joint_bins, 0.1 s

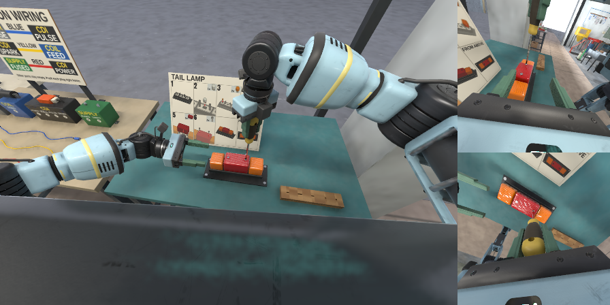R joints 94 18 -80 92 87 -99 37, 441 -39 250, 1 1 -100, 60 -80 0, 32. L joints 61 52 -82 92 -18 47 -108, 420 113 147, 0 -99 -16, -100 0 -1, 70. Torso joints 519. Base. Head 4 52. Camera 83 5 596, 62 4 -79, 6 -100 0

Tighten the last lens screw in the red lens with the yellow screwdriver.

128 128 127 127 129 129 174 54 128 128 128 128 128 128 128 161 128 128 128 128 128 128
